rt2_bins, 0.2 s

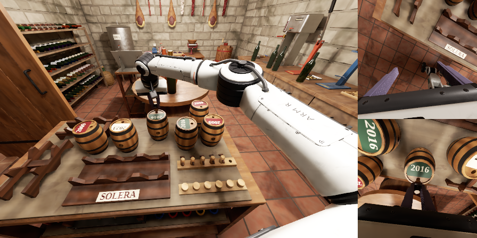R 706 -88 212, 40 -8 -91, 20 98 0, 19. L 320 390 270, 0 0 -100, 34 -94 0, 128. Base. Head -19 39. Camera 151 -28 559, 74 -25 -63, -33 -94 0

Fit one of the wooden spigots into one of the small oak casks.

0 129 128 120 128 128 128 255 128 128 128 128 128 128 0 128 128 128 128 128
